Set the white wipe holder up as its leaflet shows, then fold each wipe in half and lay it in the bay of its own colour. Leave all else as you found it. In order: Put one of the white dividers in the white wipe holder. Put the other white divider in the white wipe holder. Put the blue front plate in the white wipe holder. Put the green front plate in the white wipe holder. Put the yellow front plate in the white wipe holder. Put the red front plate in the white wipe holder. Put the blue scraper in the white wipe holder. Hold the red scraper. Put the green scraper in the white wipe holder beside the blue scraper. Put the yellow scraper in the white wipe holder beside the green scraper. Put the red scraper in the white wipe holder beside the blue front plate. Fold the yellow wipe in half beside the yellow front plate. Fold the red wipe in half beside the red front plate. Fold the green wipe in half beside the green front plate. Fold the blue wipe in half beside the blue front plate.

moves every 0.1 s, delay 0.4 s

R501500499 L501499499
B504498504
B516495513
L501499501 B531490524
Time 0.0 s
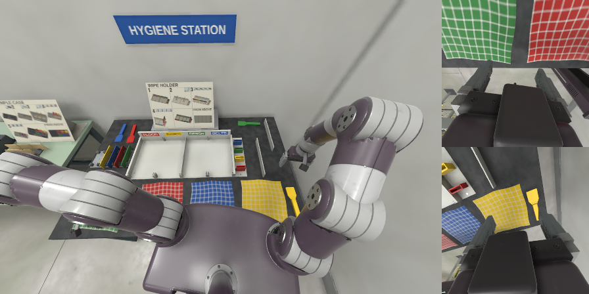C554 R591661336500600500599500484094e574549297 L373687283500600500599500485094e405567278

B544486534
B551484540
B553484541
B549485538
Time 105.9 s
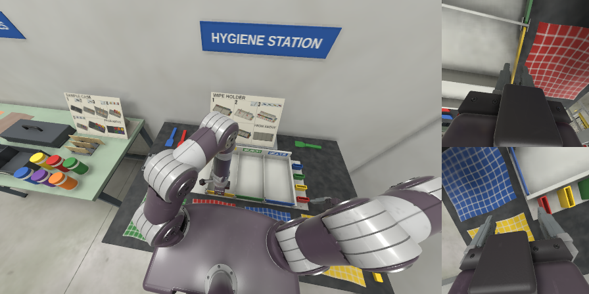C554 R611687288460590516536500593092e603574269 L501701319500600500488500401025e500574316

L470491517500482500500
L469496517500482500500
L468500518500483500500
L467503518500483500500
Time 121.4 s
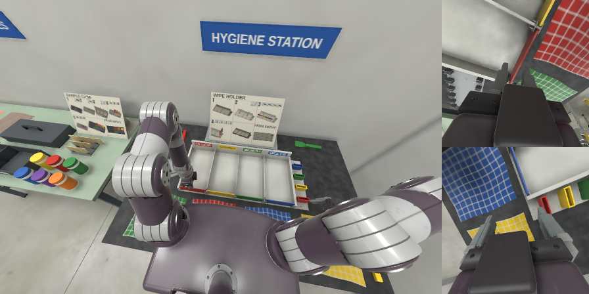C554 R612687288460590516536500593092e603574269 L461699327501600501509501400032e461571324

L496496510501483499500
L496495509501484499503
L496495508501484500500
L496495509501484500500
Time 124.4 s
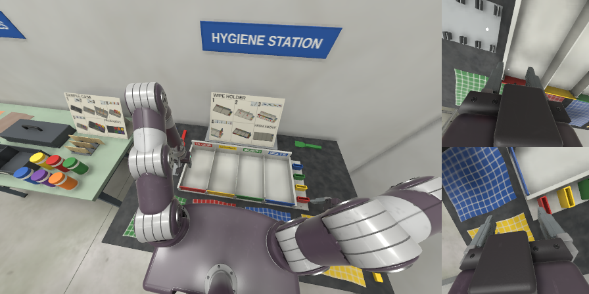C554 R612687288460590516536500593092e603574269 L451688351499600508600501495050e454562332

B497514485
B495529471
B493542458
B491552448
B490559441
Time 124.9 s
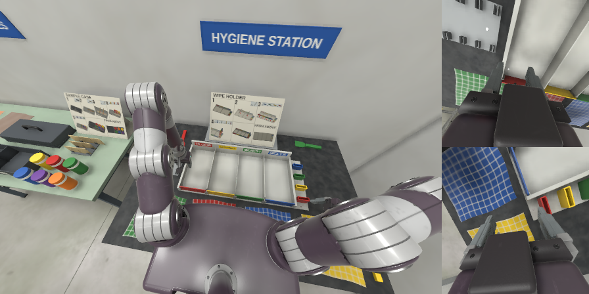C554 R611687288460590516536500593092e602574268 L451688350499600508600501495050e453562332

L500499501 B490562438
B491560440
B491554446
B492545454
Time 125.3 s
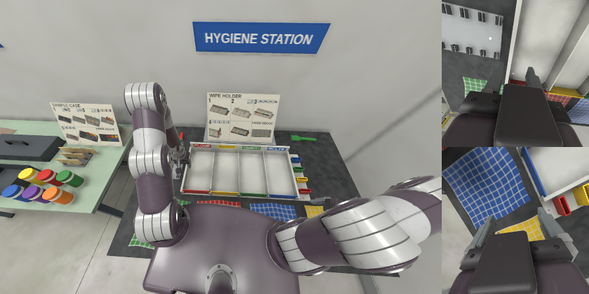C554 R611687288460590516536500593092e601574269 L450688350499600508600501495050e452562332

B494532467
B497518482
hold
hold
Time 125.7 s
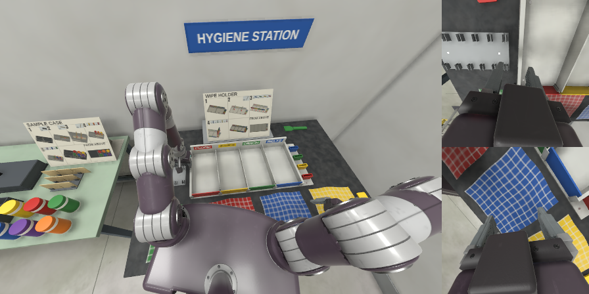C554 R612687288461591516536499593092e604574269 L452688351499600508600501495050e455562332

hold
hold
hold
hold
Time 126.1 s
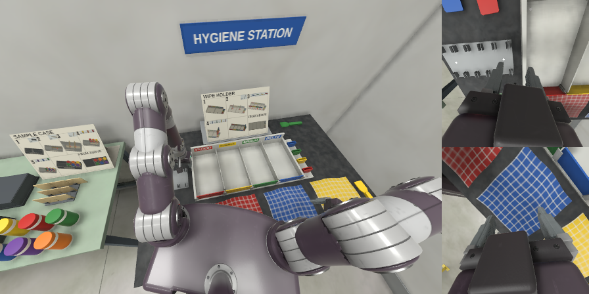C554 R613686288461591516536499593092e605574269 L452688351500600508600501495050e456562332

hold
hold
hold
hold
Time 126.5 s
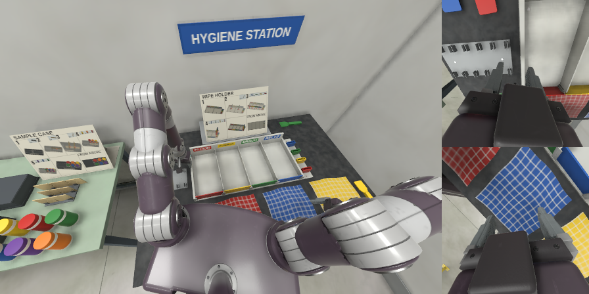C554 R611687288460590516536500593092e603574269 L451688350499600508600501495050e453562332

L496500501
L493501503500499500500
L492501503501498500500
L493501502501499500503
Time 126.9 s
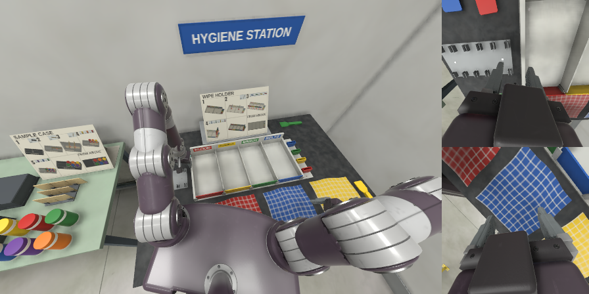C554 R612687288460590516536500593092e603574269 L451688350499600508600501495050e454562332

hold
L499500500500500500500
hold
hold
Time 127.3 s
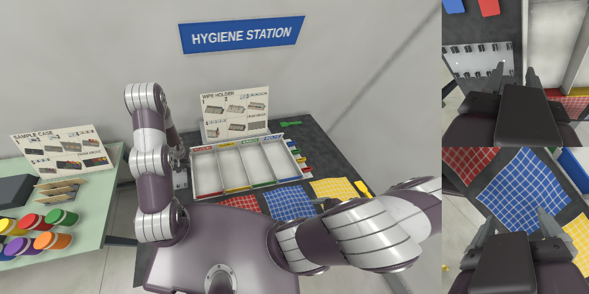C554 R612687288460590516536500593092e603574269 L450689352499600508600501496050e453563332

hold
L499499499
hold
L499499499
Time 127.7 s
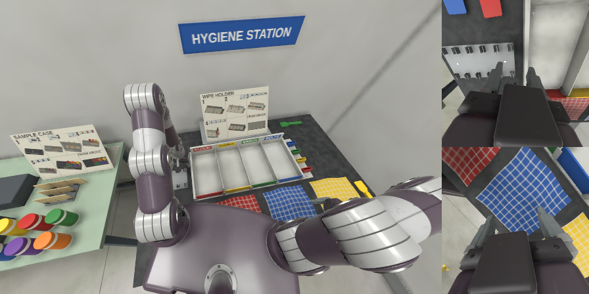C554 R612687288460590516536500593092e603574269 L448689352499600509600501497053e452563332

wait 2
L498500501
L492501506500498501500
L483503515501496502500
L473505524501495502500
L463507530501493502500
L456507534501492502500
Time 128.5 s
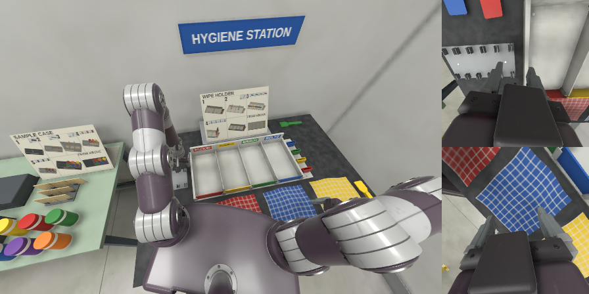C554 R612687288460590516536500593092e603574269 L448689352499600509600502497053e452563332

L453507534501491501500
L452506532502491500500
L454505527502491499500e474522501
L458503523503492499500
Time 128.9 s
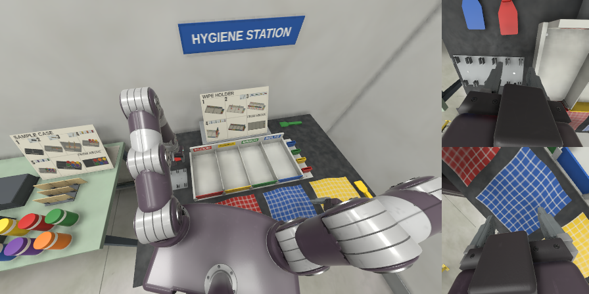C554 R612687288460590516536500593092e603574269 L436692363495599509600504506053e446568334

L464501518503494498500
L473500513503496498500
L483500508503497499500
L492499503
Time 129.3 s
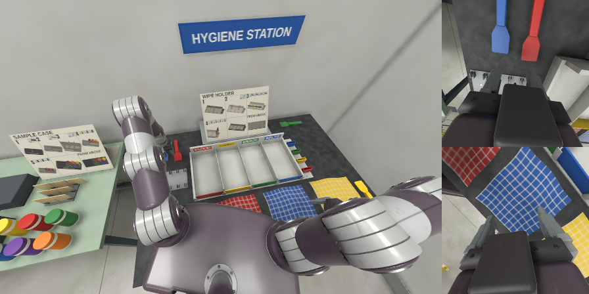C554 R612686287460590516536500593092e603573268 L416694375495599510598503518053e435576336

hold
L500499500
hold
L500499499500500500506
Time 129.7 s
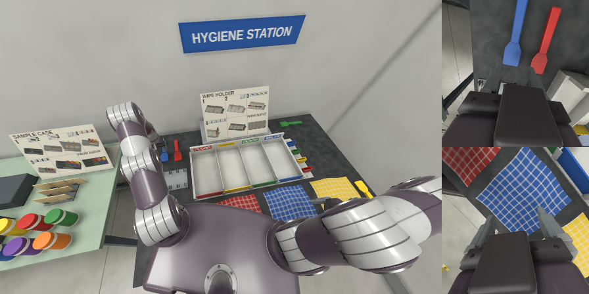C554 R612686287460591516536500593092e603573268 L407695380497599513597500524053e429582335

L499501501
L497505505500501500496
L495510512
L493515518500501500496
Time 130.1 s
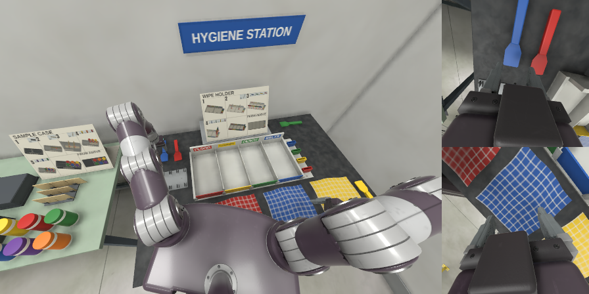C554 R612686287460590516536500593092e603573268 L406695380496599514597500524053e428582335

L492518521
L492519522500501500497
L493519520
L494519518501501500500
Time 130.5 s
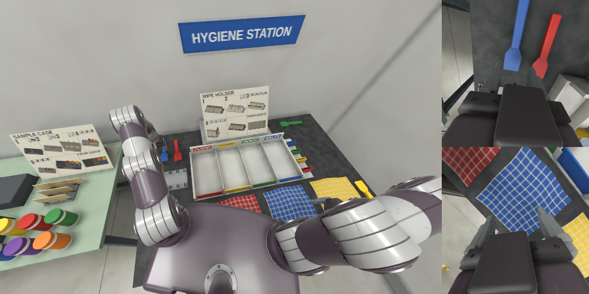C554 R612686288460590516536500593092e603573268 L405698384497599513597500523051e428586336

L496519513
L498519508
L499516504
L499512502
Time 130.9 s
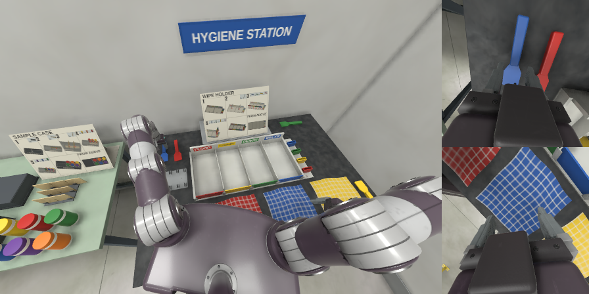C554 R612686287460591516536500593092e603573268 L402705392497599512598500522048e427600339

L500507500
L500503499
hold
hold
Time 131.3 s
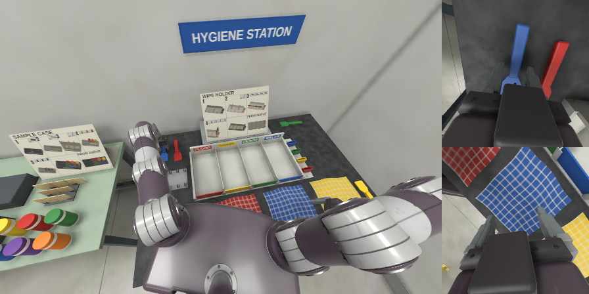C554 R612686287460591516536500593092e603573268 L401714396497599513598500522048e427613340

hold
L500500500
L500502500
L500503500
L500503499
L500503499
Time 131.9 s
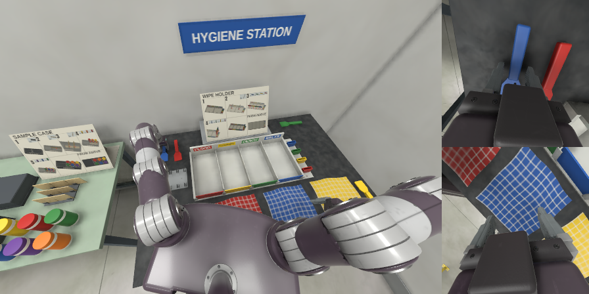C554 R612686287460591516536500593092e603573268 L401715396497599513598500522048e427615340

hold
L499500500
hold
hold
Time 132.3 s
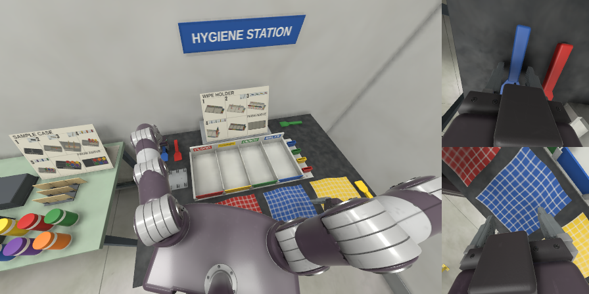C554 R612686287460591516536500593092e603573268 L401716397497599513598500522048e427617340

L501499499501500500483
hold
L500499499
hold
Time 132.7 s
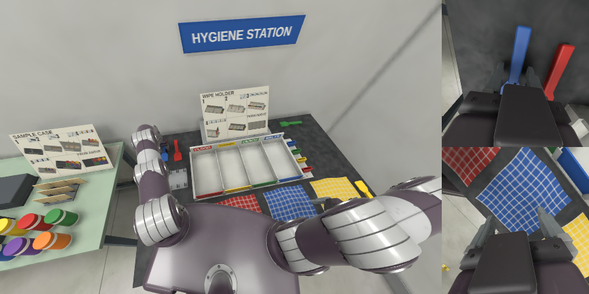C554 R612686287460591516536500593092e603573268 L400717397497599513598500522048e427618340

hold
L500499499500500500485
hold
hold
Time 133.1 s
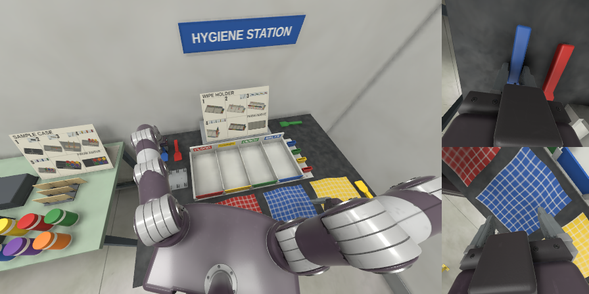C554 R612686287460591516536500593092e603573268 L401717397497599514598500522031e427617340

hold
L500499499500500500490
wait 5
R497498501500501500500 L500496499
R494496503499503499500 L500492498
R490494506499506499500 L501485498
R485492509499508499500 L501481497
R481489512498511498500 L503475494501499501500
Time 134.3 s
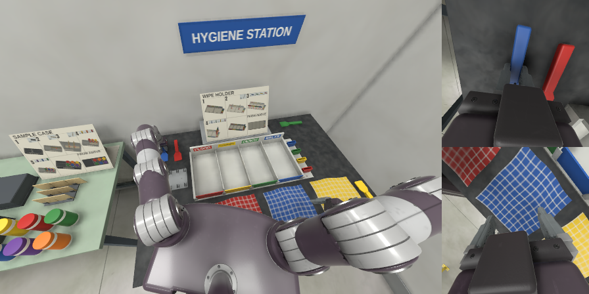C554 R612686287460591516536500593092e603573268 L400717397497599514598500522023e427617340

R479488514497512498500 L505471488503497501500
R478488514498512498500 L508467483505494501500
R479488514498512498500 L511465478507492502500
R479487515498513498500 L513464475507492502500
